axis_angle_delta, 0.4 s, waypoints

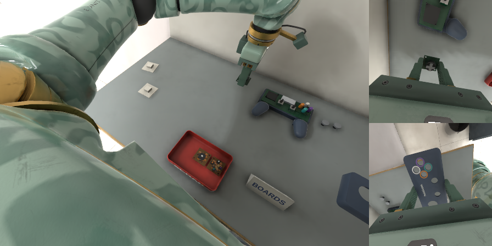R 385 -205 106, -1 1 -100, -100 -8 1, 65. L 551 161 61, 0 -1 -100, -99 -17 0, 36. Base. Head 42 58. Camera 151 46 398, 39 35 -85, 67 -74 0

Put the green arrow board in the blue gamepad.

right position: 0.0 0.0 0.0; rotation: 0.99 0.15 -0.01 0.1; gripper: 5.5
left position: 3.3 -8.3 -0.1; rotation: -0.04 -0.21 -0.98 2.9; gripper: 3.1
base: 0.0 0.0 0.0
head: -0.1 0.0
